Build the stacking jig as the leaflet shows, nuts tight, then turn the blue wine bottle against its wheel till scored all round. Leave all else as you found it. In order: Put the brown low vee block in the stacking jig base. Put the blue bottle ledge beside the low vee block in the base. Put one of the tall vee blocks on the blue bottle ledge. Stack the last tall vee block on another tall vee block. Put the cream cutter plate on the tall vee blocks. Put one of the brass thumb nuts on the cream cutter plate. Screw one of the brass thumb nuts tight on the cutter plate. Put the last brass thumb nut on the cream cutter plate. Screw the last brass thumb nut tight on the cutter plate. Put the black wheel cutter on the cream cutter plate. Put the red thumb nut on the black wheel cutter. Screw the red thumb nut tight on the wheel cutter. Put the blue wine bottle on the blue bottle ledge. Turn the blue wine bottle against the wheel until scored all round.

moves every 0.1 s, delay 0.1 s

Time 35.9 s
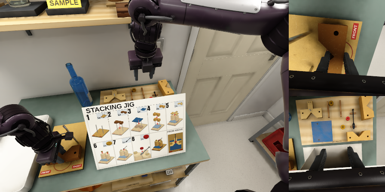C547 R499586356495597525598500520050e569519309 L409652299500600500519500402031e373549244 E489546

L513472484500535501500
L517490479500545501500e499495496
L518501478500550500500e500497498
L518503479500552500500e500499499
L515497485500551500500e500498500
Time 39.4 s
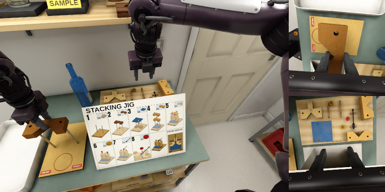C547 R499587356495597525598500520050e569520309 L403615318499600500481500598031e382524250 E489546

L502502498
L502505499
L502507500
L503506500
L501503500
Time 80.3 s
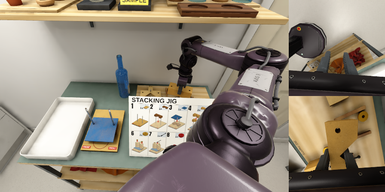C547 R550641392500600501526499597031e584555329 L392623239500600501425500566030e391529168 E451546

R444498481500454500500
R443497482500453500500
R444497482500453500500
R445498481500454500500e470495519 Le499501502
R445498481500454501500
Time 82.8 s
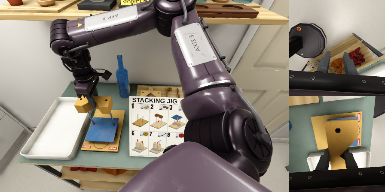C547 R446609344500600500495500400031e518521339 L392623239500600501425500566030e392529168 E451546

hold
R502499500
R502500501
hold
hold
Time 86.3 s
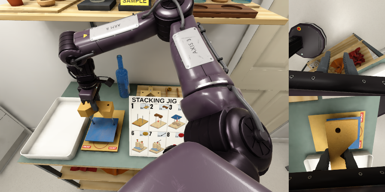C547 R446617344499600500497500400031e519526342 L392624239500600501425500566030e392529169 E451546

R503493498
hold
R502498498
R503500499
R503502499
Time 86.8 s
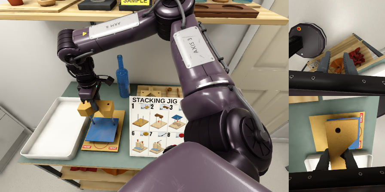C547 R447616344500600500497500400031e519525341 L393623239500600501425500566030e392529168 E451546

R502502499
R501501499
R502501498
R503501497
R503500499
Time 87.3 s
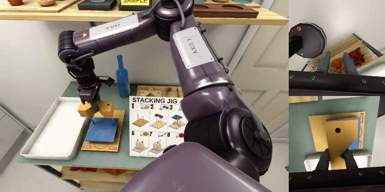C547 R447617344499600500497500400031e519525341 L392624239500600501425500566030e392529168 E451546

R502501500
R502503500
R502504499
hold
R502504499
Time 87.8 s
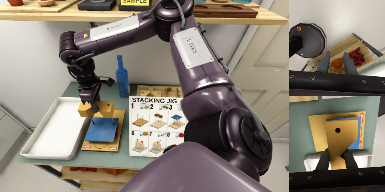C547 R447618344499600500497500400031e519526342 L392624239500600501425500566030e392529169 E451546

hold
hold
R502499499
R502495499
R502494499
R501493499
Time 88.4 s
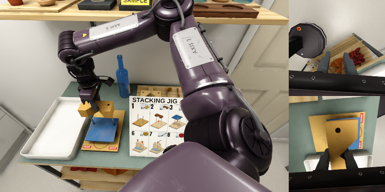C547 R447617344500600500497500400031e519525341 L392624239500600501425500566030e393529169 E451546

hold
R502498499
R502501499
R503503499
R501502499
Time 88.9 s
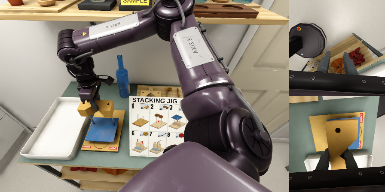C547 R447616344500600500497500400031e519525341 L392624239500600501425500566030e392529169 E451546

R500501500
R501500499
R502499497
R502499499
R502500500
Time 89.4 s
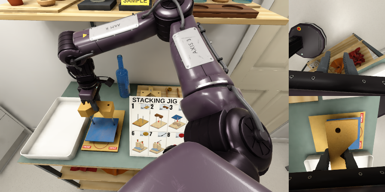C547 R447617344500600500497500400031e519526341 L392624239500600501425500566030e392529168 E451546

R501502500
R501503499
hold
hold
R501499499
hold
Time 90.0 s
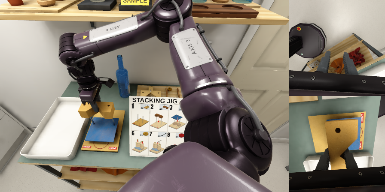C547 R447619344500600500497500400031e518526342 L392624239500600501425500566030e392529169 E451546

hold
hold
R502498498
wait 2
R502506498
R502514498e493505500
R502524499e491509501
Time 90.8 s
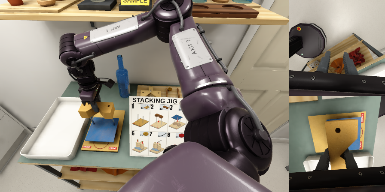C547 R447620344500600500497500400031e518527342 L392624239500600501425500566030e392529168 E451546

R502531499e490513502
R502534499
R502533499e491522504
R502531499e493526505
R502528499
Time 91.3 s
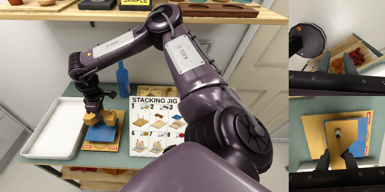C547 R447636344500600500497500400031e515534343 L392623239500600501425500566030e393529168 E451546

R502519500
R502509500
R502502499
R502500499
hold
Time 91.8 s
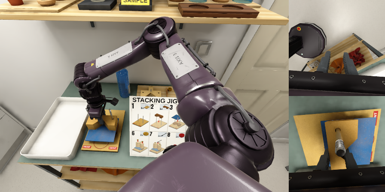C547 R447645344500600500497500400031e514540344 L393623239500600501425500566030e393529168 E451546

hold
R503499499500500500520
hold
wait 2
R501499500
hold
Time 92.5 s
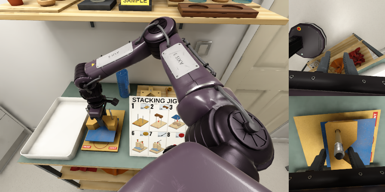C547 R447645344500600500497500400051e514540344 L392623239500600501425500566030e392529169 E451546

hold
hold
R501497499
R501487499
R501473500
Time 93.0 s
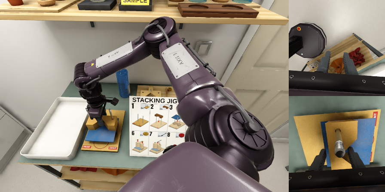C547 R447644344500600500497500400051e514540344 L392623239500600501425500566030e392529169 E451546

R501458500
R503448500500501500500
R510452509500509500500
R520464519500518499500
R529490529500527499500
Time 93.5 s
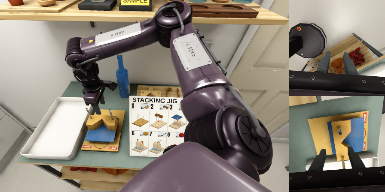C547 R450621347499600500488500401051e520531344 L392623239500600501425500566030e392529169 E451546

R536513536500533500500e526510506
R543524535500534500500
R546524529500532500500
R550523519500529500500
R553521511500527500500
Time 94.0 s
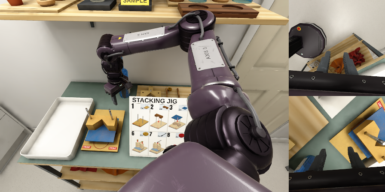C547 R471629364500600500434500425051e538536346 L392624239500600501425500566030e392529168 E451546

R556518506501528500500
R557515503501532500500
R557509500500537500500
R558505498500541500500
R558504497500543500500
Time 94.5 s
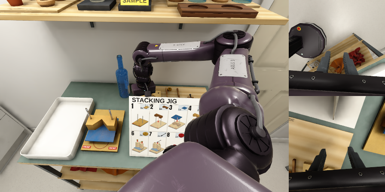C547 R501637367499600500402499478051e565547341 L392623239500600501425500566030e392529169 E451546

R558504496500544499500
R558502496500544499500
R559502496500544500500e535510467
R559502495500542500500e531497467
R560501494499540499500e527488467
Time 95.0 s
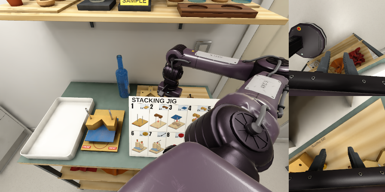C547 R534640366499600500419499558051e589558323 L392623239500600501425500566030e391529169 E451546

R558499494500538499500e523483468
R557499493500536500500e518475469 Le500497503
R558499492500534500500e514469470
R557499491500532499500e509469474
R552504492500528499500e506480480
